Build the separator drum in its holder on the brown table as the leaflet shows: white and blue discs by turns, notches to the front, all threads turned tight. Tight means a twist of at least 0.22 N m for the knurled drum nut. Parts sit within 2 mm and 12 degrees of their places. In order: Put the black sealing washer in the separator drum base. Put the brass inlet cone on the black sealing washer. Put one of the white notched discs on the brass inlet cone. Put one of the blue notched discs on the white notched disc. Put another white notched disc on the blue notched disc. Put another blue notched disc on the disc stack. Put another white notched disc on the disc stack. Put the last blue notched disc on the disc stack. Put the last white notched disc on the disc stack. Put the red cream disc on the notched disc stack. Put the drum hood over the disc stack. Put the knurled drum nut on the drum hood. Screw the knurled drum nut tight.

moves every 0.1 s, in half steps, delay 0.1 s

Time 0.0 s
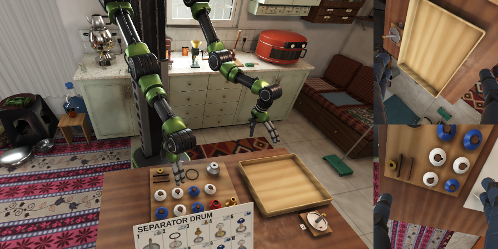C540 R493664374500600500554500416126t500425646i512574647m488574647e465577429 L606657421526588460453548574126t500575645i512426647m488426647e555594503

R505504496 L504504499
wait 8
R501504494 L504504499500498500500t500499500i500501500m500501500
R485506481496506498500 L513500507497486502500t500491500i500509500m500509500
R464508462491512495500 L525496518492468503500t500488500i500512500m500512500
R429510436481520492500 L541488542488440507500t500489500i500511500m500511500
R398508417473528488500 L550480563485418510500t500489500i500511500m500511500
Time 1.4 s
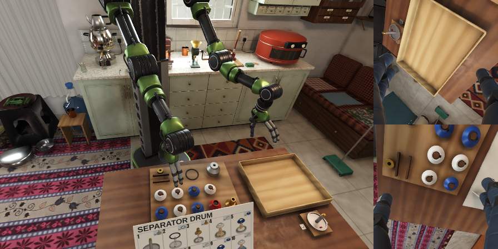C540 R489665370502600497551496414126t500425646i512574647m488574647e461581429 L608656423529587460445549567113t500566646i512436647m488436647e555596505

R371502409467534488500 L550476583484404515500t500489500i500511500m500511500
R357494414464536487500 L545472595485400520500t500489500i500511500m500511500
R350486428463536489500 L532472605486398524500t500489500i500511500m500511500
R346480441464534490500 L519472610488398527500t500489498i500511497m500511497
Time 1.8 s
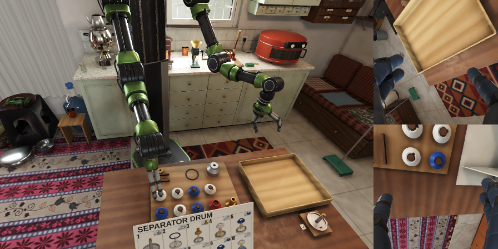C540 R472665357507598481536480409126t500425646i512574647m488574647e449589431 L615652434540587470418549531091t500555646i512447647m488447647e555601513

R344474455464534493500 L501470617489398532500t500497500i500502500m500502500
R341468468463534496500 L485468619492400535500t500487499i500510500m500510500
R341460484463534496500 L466464621494402541500t500496500i500503500m500503500
R339454498465534497500 L449460622495404545500t500487499i500511499m500511499
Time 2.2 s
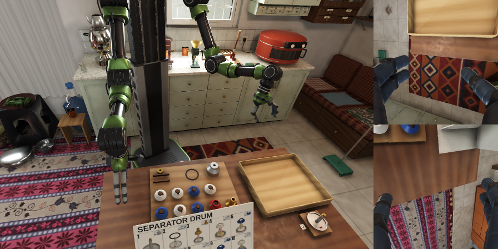C540 R446660348506592460516460410126t500425646i512574647m488574647e435599439 L615646454538592487409534476074t500546645i512455646m488455646e552608524

R342448511464534500500 L431454622496408549500t500502498i500499498m500499498
R347444523466534502500 L420450615497414551500t500497499i500502500m500502500
R352438536464534503500 L425456595499430547500t500506499i500496500m500496500
R357434548465534505500 L440466569502448537500t500504499i500497499m500497499
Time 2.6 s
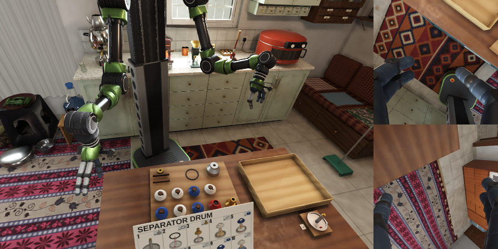C540 R419651348498582442498442418126t500425646i512574647m488574647e425608451 L604638474516599498428511431061t500539644i512461645m488461645e546613536

R364430560467532506500 L464482539502470524500
R374428567468530508500 L485494517502486512500i500499499m500499499
R399438563474526506500
R427452550479520506500
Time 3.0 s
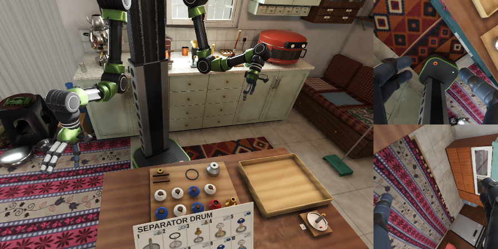C540 R395639356485569429486428433126t500425646i512574647m488574647e419614464 L595633483500600500445500416068t500543643i512458644m488458644e543616541

R461472531488512504500
hold
hold
R502502499
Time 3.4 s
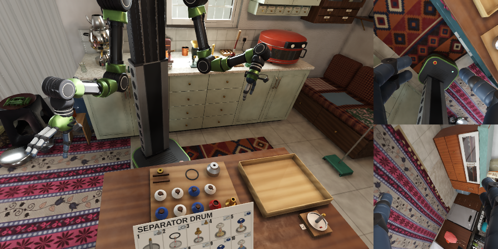C540 R385632363477562425482421441126t500425646i512574647m488574647e419616471 L595633484500600500446500416068t500543643i512458644m488458644e543616541

hold
hold
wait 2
R507502499 L507508499
R507504499
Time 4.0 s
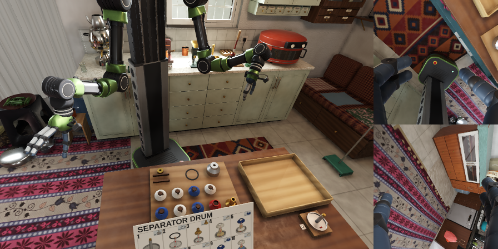C540 R384632363477562425482421441126t500425646i512574647m488574647e419616471 L595633483500600500446500416068t500543643i512458644m488458644e543616541

hold
L506506498
hold
hold
hold
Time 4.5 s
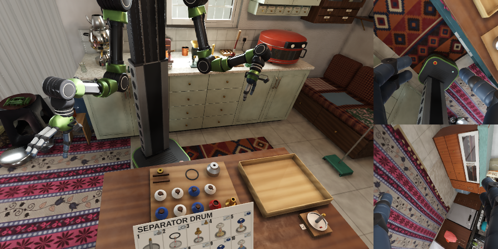C540 R385633363477562425482421441126t500425646i512574647m488574647e419616472 L596634483500600500446500416068t500543643i512458644m488458644e543615541

R504504499 L503506500
R504512499e495508497 L503514500e491512502
R504524499e495520497 L503526500e491524502
R504538499e495536497 L504540499e491540502
R503550498e495546497 L504552499e491550502
R503560498e494552499 L503564498e490556503
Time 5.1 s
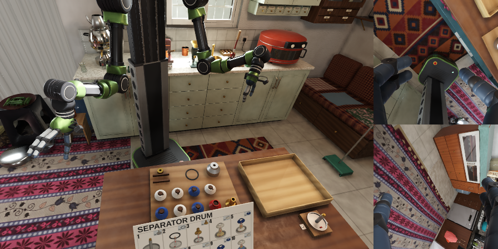C540 R385636363477562425482421441126t500425646i512574647m488574647e419619472 L596637484500600500446500416068t500543643i512458644m488458644e543618541

R503566498e496554501 L503568498e488558504
R503562500e496554501 L503566498e488558504
R503558500e494554499 L504562499e490556503
R503554500e495552497 L503558500e491556502
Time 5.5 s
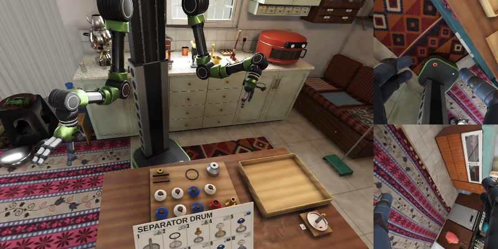C540 R385647363477562425482421441126t500425646i512574647m488574647e419630472 L596648483500600500446500416068t500543643i512458644m488458644e542629542

R504556499e495552497 L503560500e491556502
R503554498e495552497 L504556499e491556502
R503556498e495552497 L504558499e491556502
R502554499e495552497 L504556499e494556502
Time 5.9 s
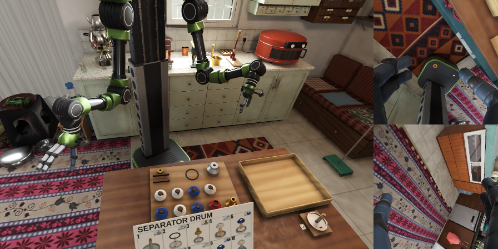C540 R385656363477562425482421441126t500425646i512574647m488574647e419639472 L596657483500600500446500416068t500543643i512458644m488458644e542638542

R503556500e496554498 L504558499e491556502
R503554500e495554497 L503556500e493556501
R504554499e495554497 L502556499e493556501
R504556499e495554497 L502558499e491558502
